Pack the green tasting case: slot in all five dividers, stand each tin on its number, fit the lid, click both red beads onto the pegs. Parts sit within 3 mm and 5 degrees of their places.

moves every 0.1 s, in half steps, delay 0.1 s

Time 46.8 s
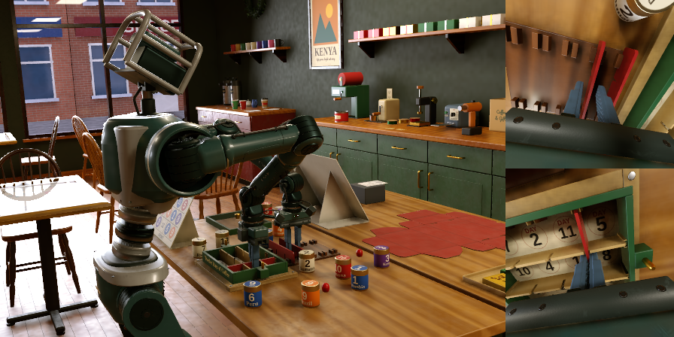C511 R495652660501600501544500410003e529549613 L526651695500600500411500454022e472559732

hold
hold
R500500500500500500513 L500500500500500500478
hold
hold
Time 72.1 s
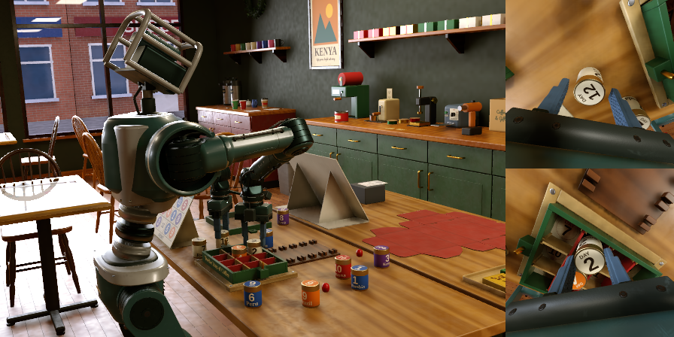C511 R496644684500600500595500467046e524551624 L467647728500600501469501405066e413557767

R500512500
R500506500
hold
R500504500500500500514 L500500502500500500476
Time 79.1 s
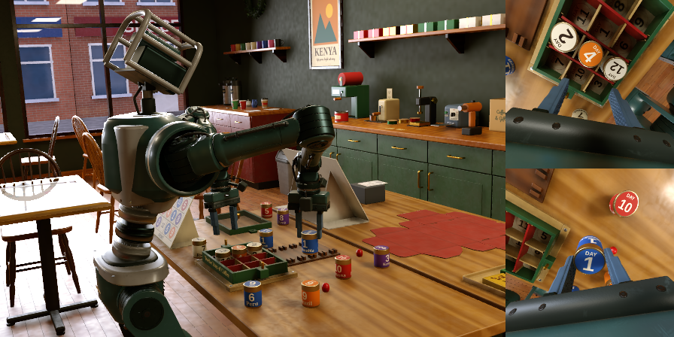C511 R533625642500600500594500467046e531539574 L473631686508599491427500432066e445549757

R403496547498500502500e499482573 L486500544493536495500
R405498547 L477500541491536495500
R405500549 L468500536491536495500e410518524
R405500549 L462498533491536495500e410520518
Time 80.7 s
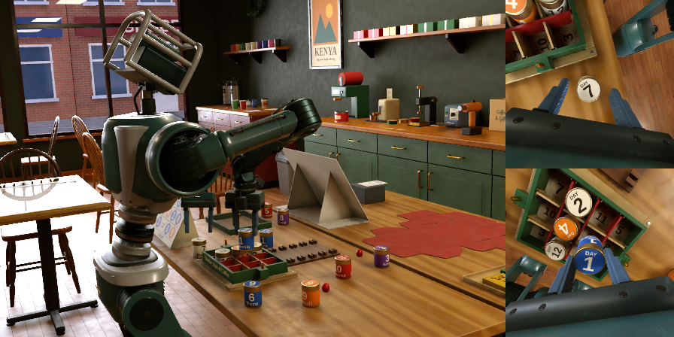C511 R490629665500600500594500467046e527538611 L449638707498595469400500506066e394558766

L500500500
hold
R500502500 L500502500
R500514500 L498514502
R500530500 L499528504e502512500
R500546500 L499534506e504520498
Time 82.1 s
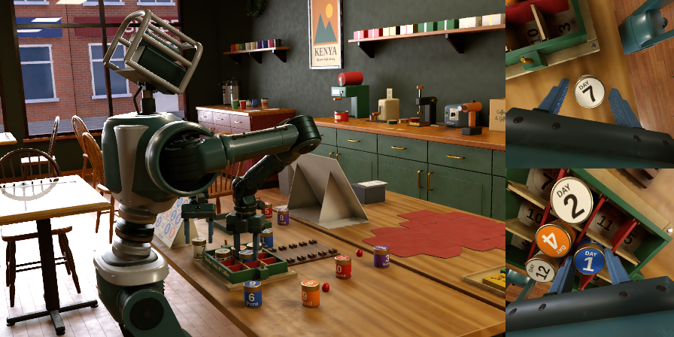C511 R490646665500600500595500467046e528549616 L448647708498595469400500506066e395562766

R500502500500500500514 L500500500500500500476
hold
hold
hold
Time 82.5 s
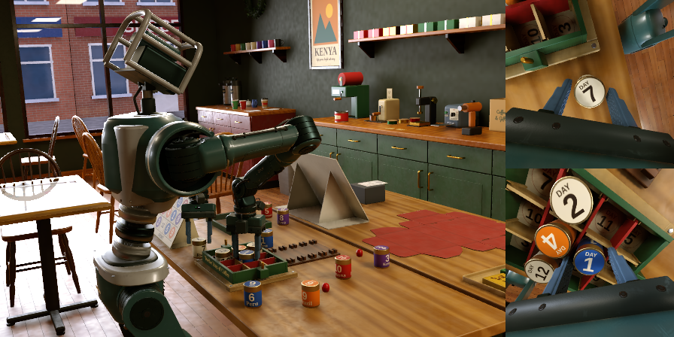C511 R490647665500600500595500467060e528549616 L448647708498595469400500506053e396562766

hold
R500500500
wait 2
R504478499502500500506 L500480500500498500500
R512456500 L502458502500494500500
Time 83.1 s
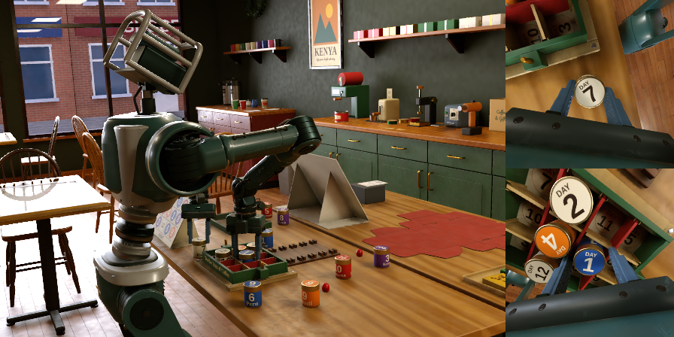C511 R490647665500600500595500467060e528549616 L448647708498595469400500506046e395562766

R538446501506500497500 L506440503502482500500
R565450504508498497500 L509430505500472500500
R589470505508500497500e514478440 L513428508500466500500
R603488505508500497500e513492444 L520432516500464500500
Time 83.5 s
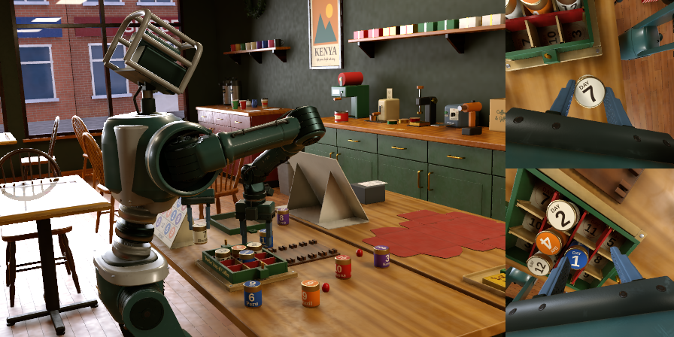C511 R500636665502600505595500468066e530542608 L450633709504595469401500490046e388560764

R607498504510500497500e511504448 L534442526500464502500
R607500504510500497500e510510452 L545454535500466502500
R607502504510500497500e509516459 L552476542500466500500
R608502506510500497500e508518465 L559492547500464500500
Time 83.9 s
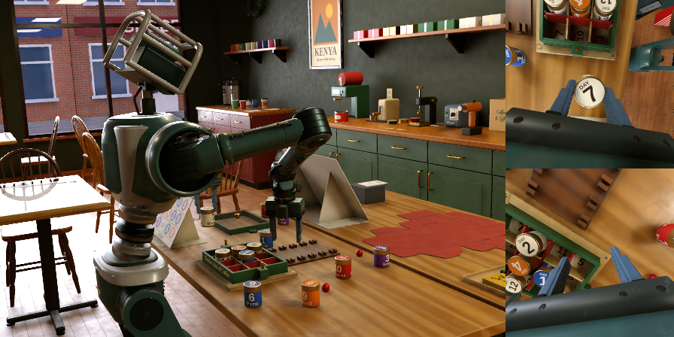C511 R523635666504599511595500468066e532543596 L458622715511595472407500464046e385558764

R608502506510500497500e505518477 L562498546500464500500
R609500504510500497500e504518483 L566500542500464498500
R609500502507500495500e504526485 L568502525500464498500
R607500504509500495500e505532493 L569500507500466500500
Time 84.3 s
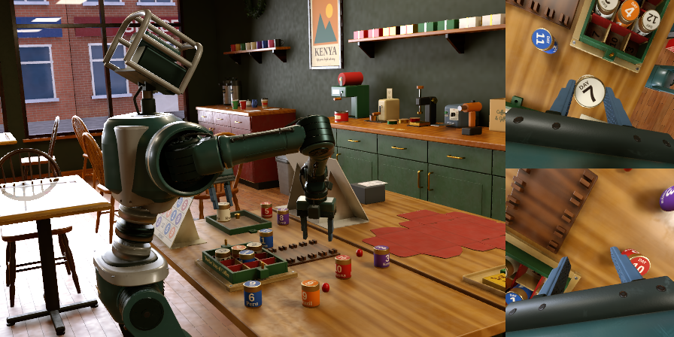C511 R547635666506598518595501468066e533547590 L471621724519595475420500440046e391557765

R607500504510500497500 L562500480502466500500
R607500504510500497500 L550500453502464500500
R607500504509500495500 L536500437500464500500
R608500506509500495500 L525500432500464500500
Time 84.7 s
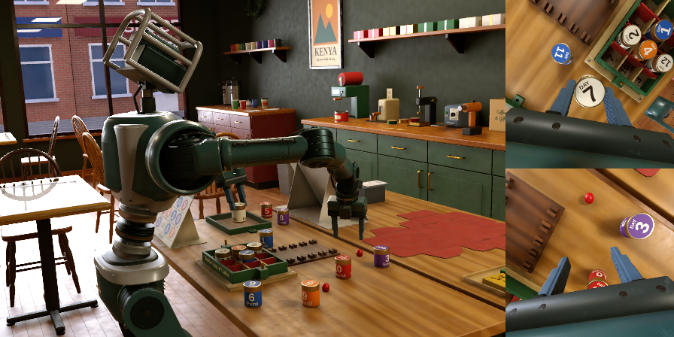C511 R570635667507597524595501468066e534554590 L484621718524595481439500421046e406555767

R601502505508500497500 L519502431500464500500e572494495
R591504504506500497500 L517502429500466500500e579494490
R561510502 L516508433500470500500e579502486
R529514502 L513518442498476500500e574508480
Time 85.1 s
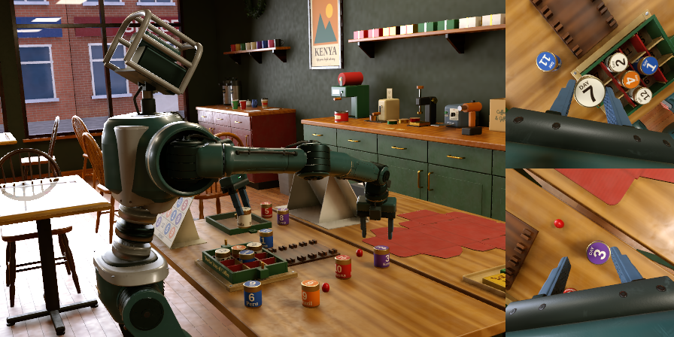C511 R590636667509595529595501468066e533564599 L488622703528595488460501408046e422554765

R508516501 L505526463498486500500
R502514502 L502526486
R500510500500502498500 L499522496
L500514500
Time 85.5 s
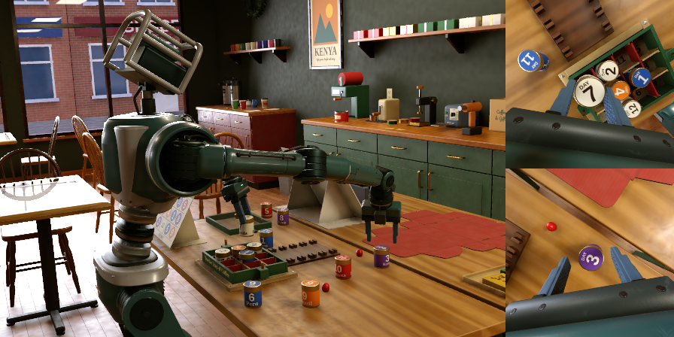C511 R592639667509595529595501468066e531567604 L490627696529595490468500405046e433556762

L500508500
hold
hold
hold
R500512498 L500512500502498498500
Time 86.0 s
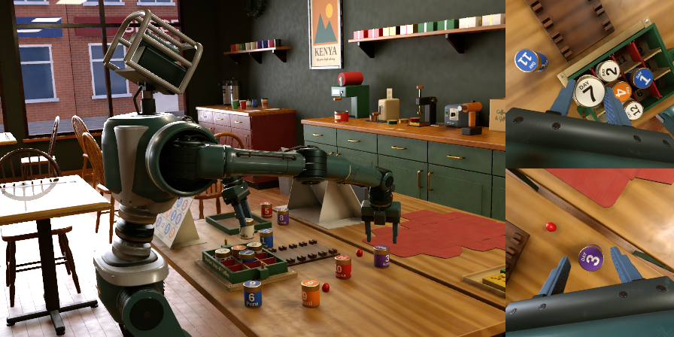C511 R592639667510595529595500467066e531567604 L490629696529595490468500405046e433558762

R498524496 L500528500
R498532496 L498544500
R498532496502500500500 L500554500
R498524498 L500554500e509528493
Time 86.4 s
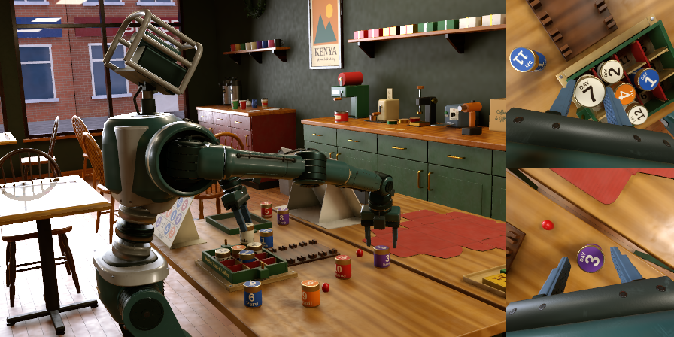C511 R592643666510595529595500467066e531570604 L490634696530595491469501405046e434561762

R500516498 L498546500e509520493
L498532500
L500520500
L500512500
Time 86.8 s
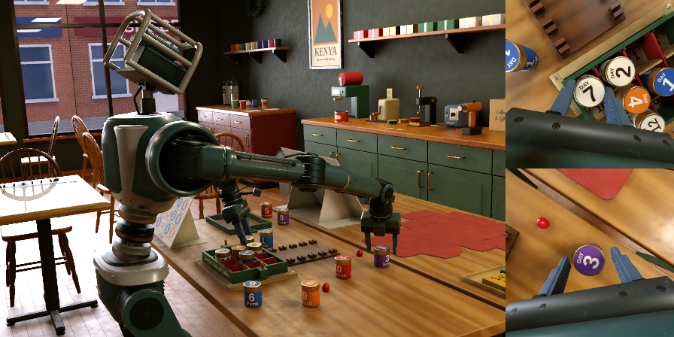C511 R592647666510595530595500467066e530572605 L489644696530595491469501405046e436566761

L500506500
hold
hold
R500500500500500500476 L500504500502500500514
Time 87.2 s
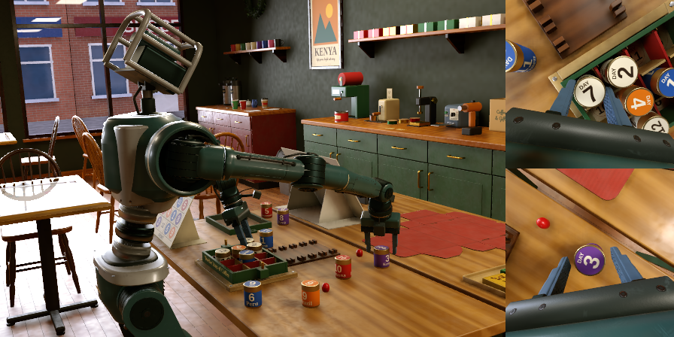C511 R592647666510595530595500468066e531572605 L490646696531595491469501405046e436567761

hold
hold
R500500500
hold
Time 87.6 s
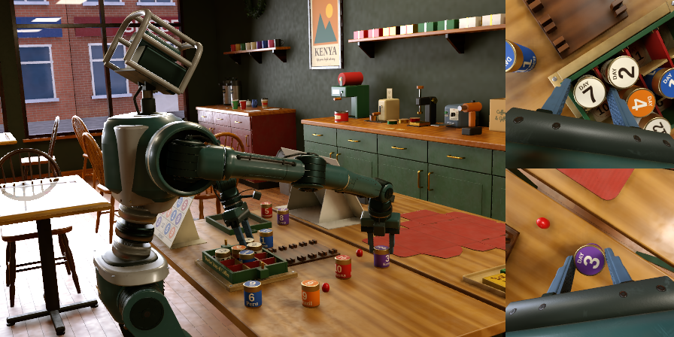C511 R592647666510595530595500468046e531572604 L490646696531595492469502405060e436567761

hold
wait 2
R496478501 L501480504500500500506
R488456502 L502460512500498500500
R464438505 L508456543500488498500
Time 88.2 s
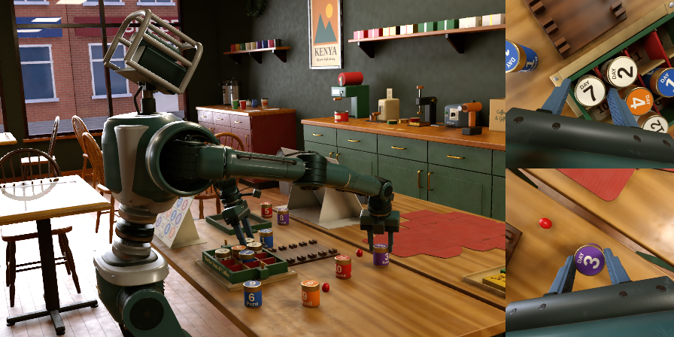C511 R591644666510595530595500467045e531571603 L490643697531595491469501405065e436566761

R435436508 L512464575500480498500
R413442511e509428448 L515474597498476498500e430474521
R399456511498498502500 L516482605499476496500e435478514
R393470512 L514490609499474496500
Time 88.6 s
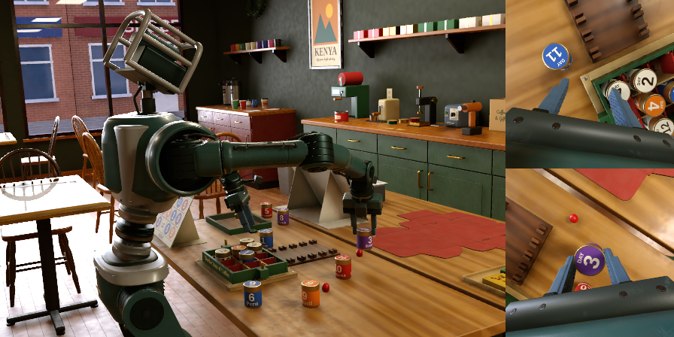C511 R577631668511595530595499467045e534557592 L492636714533594495483501401066e424561765

R391478514 L514494609500474498500
R391482514500500502500 L516496609500474498500
R391484514 L516498609501474496500
R391488514 L516500609501474496500
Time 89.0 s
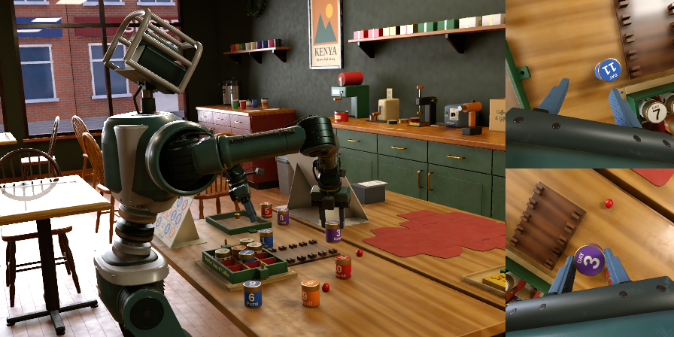C511 R556627671511595530595499468045e534547587 L495635734535594500500500400066e413559767

R389492514 L516500609501474496500
R389494514 L514500609501474496500e492494501
R391494514e490474536 L514500609502474498500
R391496514e490476544 L516498609502474498500
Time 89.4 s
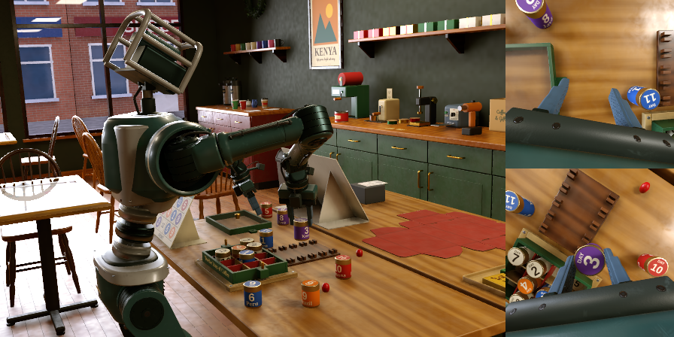C511 R530625675511595530595500468045e532540591 L499635761537592509522501403066e408559767

R393498514e488482550 L514500609501474496500
R393500514498500502500e487488556 L514500609501474496500
R391500512 L514498609502474498500
R391500512 L514500609502474498500
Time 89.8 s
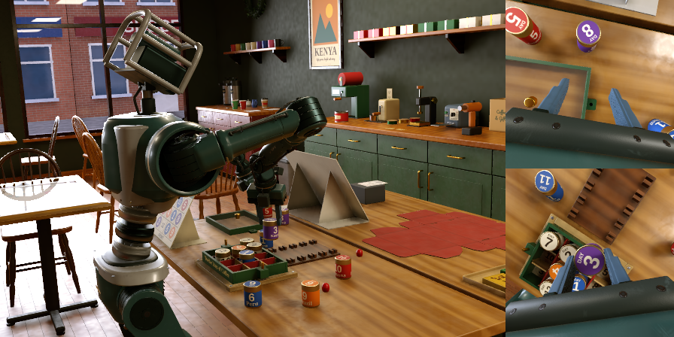C511 R509625678510595530595500468045e530536601 L502634782537592516539500408066e411559767

R393500512 L514502609504474498500
R393500514e470502577 L514500609503474496500
R393500516e462502582 L514500607503474496500
R399500513e458506578 L513502603504476498500
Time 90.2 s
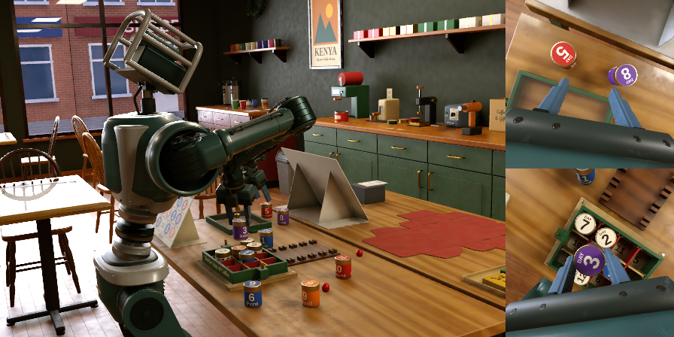C511 R482625682510595530595500468045e525536617 L505634809535590525558500419066e419561766

R409504512 L514504591502482500500
R439510508 L508510560502490500500
R470516504 L504516528
R490516501 L501516510
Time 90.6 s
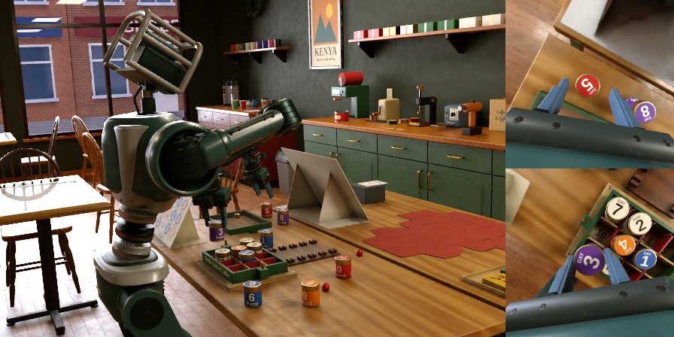C511 R466626684510595530595500468045e517539631 L507635824533590529567500425066e433566762

R498514500 L502516502
R500508500
hold
hold
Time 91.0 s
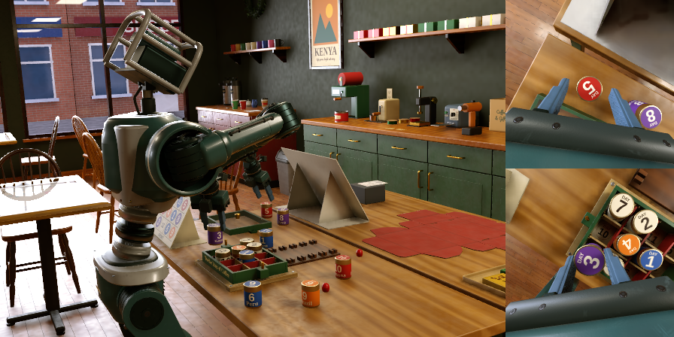C511 R465629685510595530595500468045e516541633 L507638825533590529567500426066e436569760

R500514502500500498500 L502514500
R499530504499500496500 L504528499
R498544502 L504536499
R500554500 L502534502
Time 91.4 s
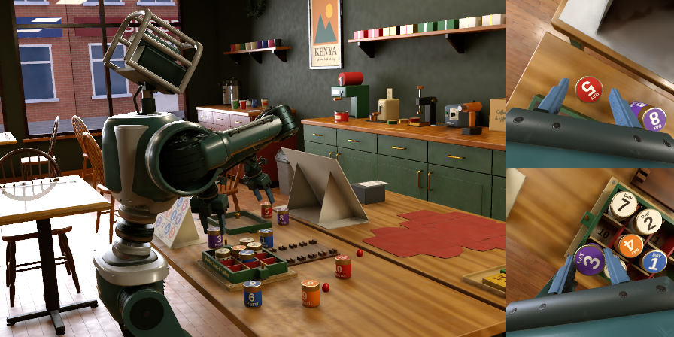C511 R465633685512595530595499468045e515543635 L508642825533590529567500425066e437571759

R500554500e501548508 L502526500
R500544500e508554499 L502516500
R500532500e507550495
R500522500e507536495 L500502500
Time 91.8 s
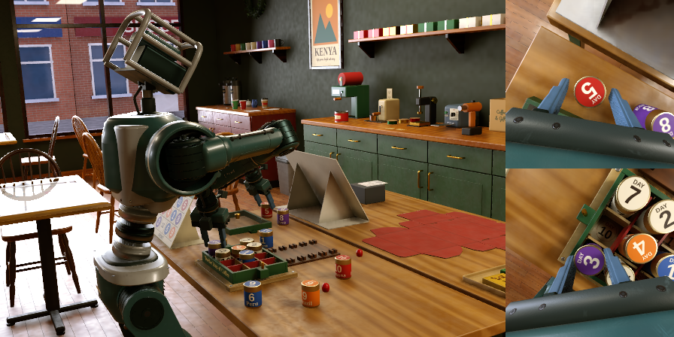C511 R465644685511595530595499468045e515553637 L508647826533590529567500425066e441575757

R500512500e505528493
R500504500e503524494
R500502500
hold
